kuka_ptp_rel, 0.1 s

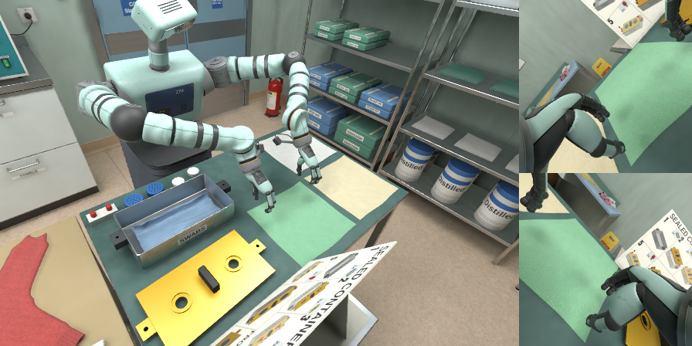R joints 114 28 -97 78 -133 74 -116, 627 34 899, 2 0 -100, 100 -1 2, 46, tips 12 10 104, 18 69 106, 3 69 105. L joints 105 69 -98 99 82 -59 82, 629 228 901, 1 0 -100, -100 1 -1, 46, tips 13 -10 105, 18 -68 105, 4 -69 105. Torso joints 171. Base. Camera 1041 -382 1517, -55 52 -65, 65 76 6

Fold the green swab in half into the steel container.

R: PTP_REL {A1 -0.33, A2 -0.01, A3 -0.15, A4 0.08, A5 -0.29, A6 -0.25, A7 0.34}
R: GRIP(46.3)
L: PTP_REL {A1 -0.49, A2 -0.14, A3 0.03, A4 0.02, A5 -0.88, A6 0.45, A7 0.45}
L: GRIP(45.9)
